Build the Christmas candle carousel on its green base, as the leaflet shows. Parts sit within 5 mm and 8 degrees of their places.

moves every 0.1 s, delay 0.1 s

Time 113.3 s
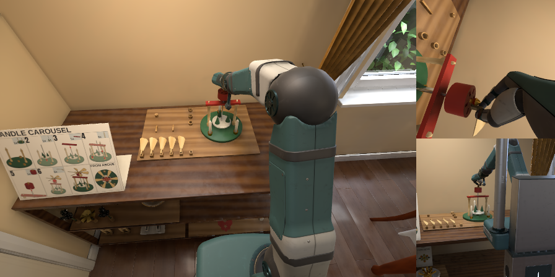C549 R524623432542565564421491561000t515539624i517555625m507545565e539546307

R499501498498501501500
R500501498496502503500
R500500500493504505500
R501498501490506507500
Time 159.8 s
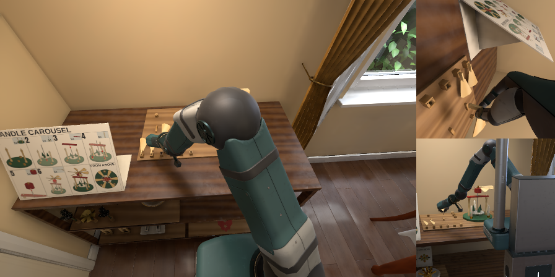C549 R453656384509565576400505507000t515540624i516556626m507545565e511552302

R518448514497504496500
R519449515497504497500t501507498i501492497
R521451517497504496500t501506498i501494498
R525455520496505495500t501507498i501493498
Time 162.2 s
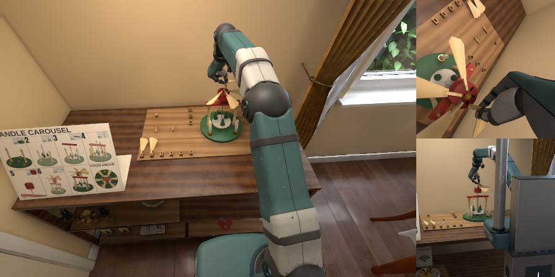C549 R521620434554579530416547527000t515540625i516555626m507545563e534566327

hold
hold
R500503500501501500500
R499505500501501501500
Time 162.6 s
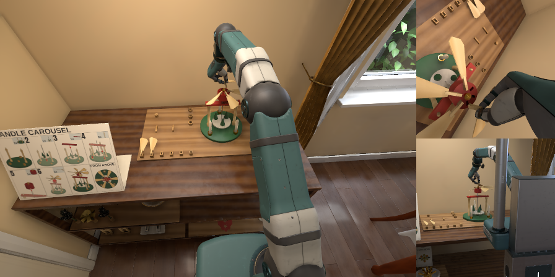C549 R521620434554579530416547528000t515540624i516555625m507545565e534566327

R499505500501501501500
R499504501501501501500
R500504501
R500503501
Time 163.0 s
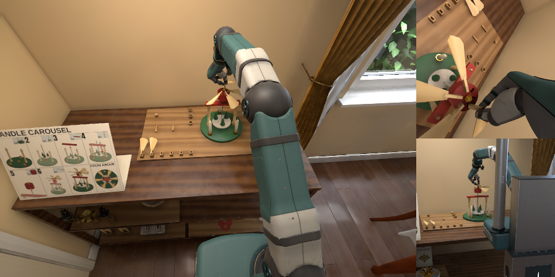C549 R521622434553579530416545530000t515540624i516555625m507545565e534565326

R500502501
R501501501502502501500
R501500500504505503500
R502499499507507505500
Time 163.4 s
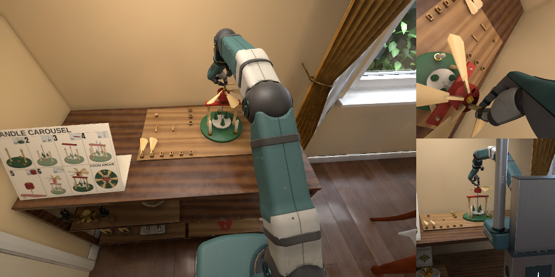C549 R521623435553579531416544533000t515540624i516555625m507545565e534565326

R503499499509510507500
R503498498510511509500
R503498497510511509500
R503499497511511510500t502507498
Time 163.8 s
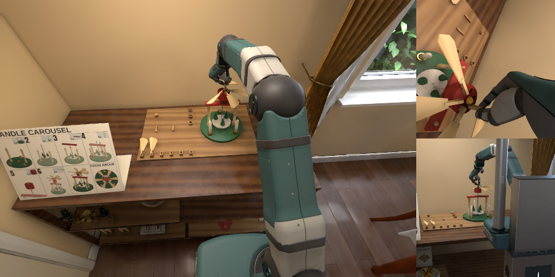C549 R522622434549580534418529550000t515540624i516555625m507545565e536557320

R503500497511511510500t502508497i501492497
R503500497511510510500t502509497i502491497m500500499
R502500496511508509500t502510496i502490496
R502500496512505507500t502512496i502489496m500500498
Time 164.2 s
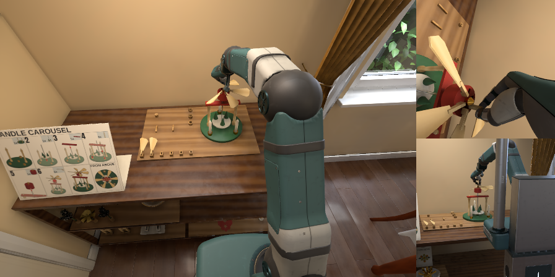C549 R523622433542581540425507566000t515540624i517555625m507545564e538551313

R500501495513499501500t501507498i500492497
R499502495513494494500t501505498i500495498m499500500
R498502495512493492500m500500501
R499502496510494493500m500500502
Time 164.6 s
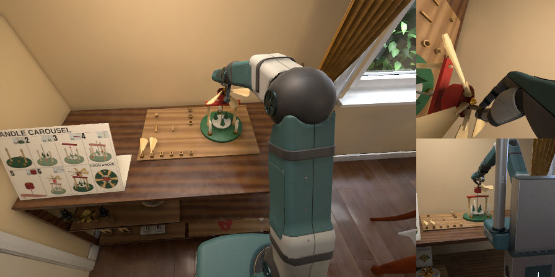C549 R523622432542572556423496563000t515540624i516555625m506545563e539547308

R500502497507496496500
R500502499503498498500
R500501500
R500501500500500500500
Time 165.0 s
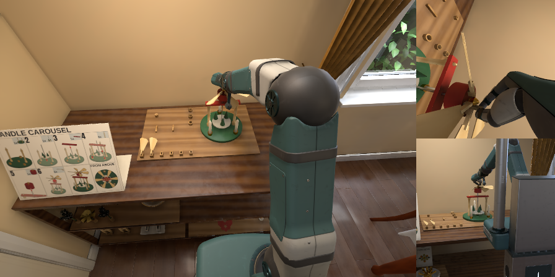C549 R523623431542564564419495559000t515540624i516555625m507545565e538546306

hold
hold
R501502500501500500500
R501503499502500501500
R501502500500502503500
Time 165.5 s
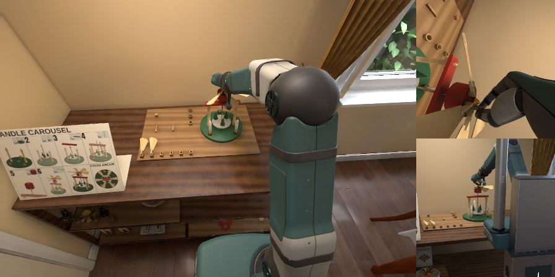C549 R523623431542564564420494559000t515540624i516555625m507545565e538546306

R501500500496503505500
R501499501491505507500
R501498501488507509500
R502498502488509511500
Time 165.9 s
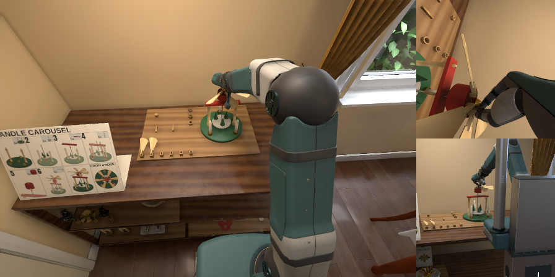C549 R523624431541570558423492563000t515540624i516555625m507545565e539546307

R502498501489510511500
R502498501489511511500
R503499501490511511500
R503500501491512511500
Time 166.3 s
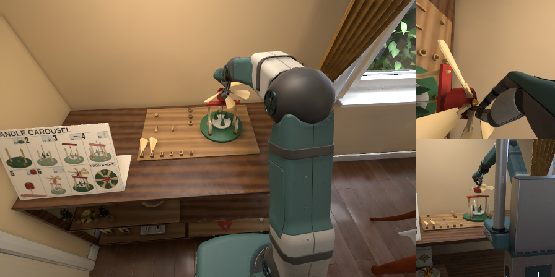C549 R524624431535585539435493575000t515540624i516555625m507545565e539548309

R503500500492513511500
R502500500492513511500
R502501500493513511500
R503502500494514511500
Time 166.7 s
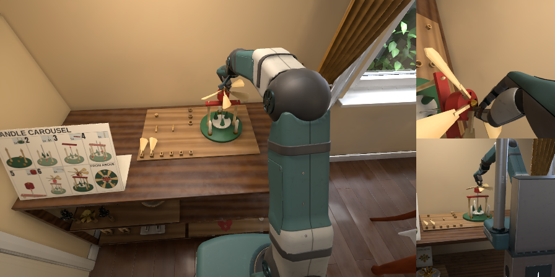C549 R525624430525594521451494587000t515540624i516555625m507545565e539550312

R503501499495514511500
R503502499496514511500
R503502499496514511500
R503502498497515511500
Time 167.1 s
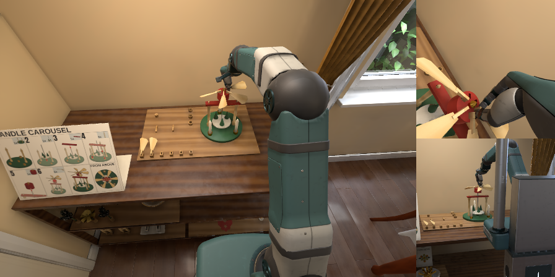C549 R525625430512599509472494596000t515540624i516555625m507545565e540551313

R503502498498515511500
R502501498498514511500
R502501498499514511500
R502501498499513510500
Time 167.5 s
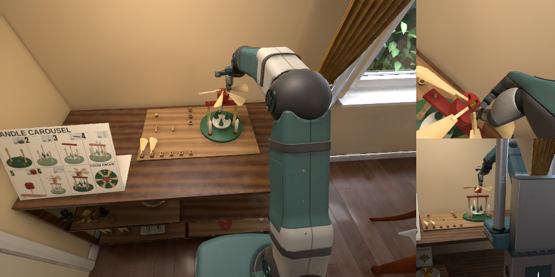C549 R526625429497600504494496600000t515540624i516555625m507545565e541550313

R502500497500511509500
R501500498500510508500t502506499i501494498
R501500498500509507500
R501500499501507506500
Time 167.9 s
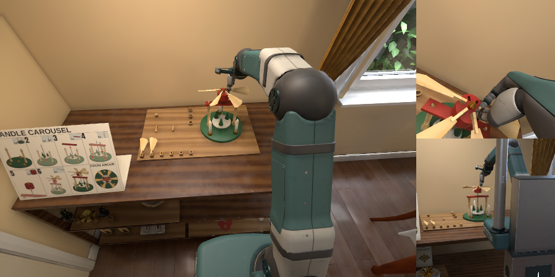C549 R526625428483598506513497599000t515540624i516555625m507545565e542549311

R501501499501506505500
R501501498500505504500
R500501499500504503500i501493498
Ri501494498
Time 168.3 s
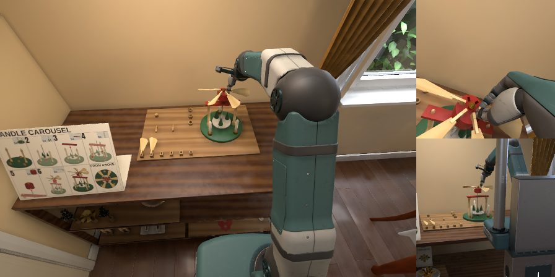C549 R526625427476597508523497597000t515540624i516555625m507545565e542548310

Ri501493498
Rt502507498i502492497m500500499
Rt502509497i502490497
Rt502510497i502489496
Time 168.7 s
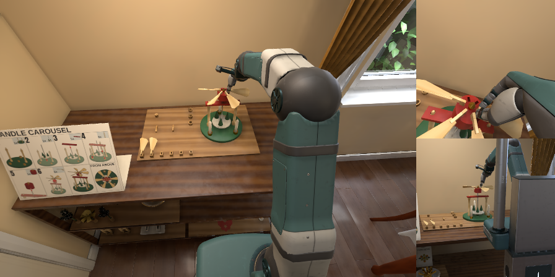C549 R526625427475596509524498597000t515540624i517555625m507545564e542548310

Rt502511496i501488495m500500499
Rt502509497i501491496
Rt501503499i501497499
Rt500499500i500501500m500500501
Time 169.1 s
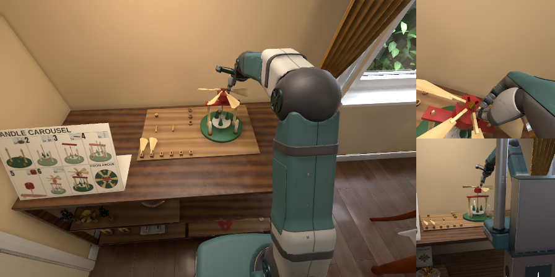C549 R526625427475596509524498597000t515540624i516555625m507545563e542548310

Rt500497500i500503500
Rt500495500i500504500
hold
Ri500501500
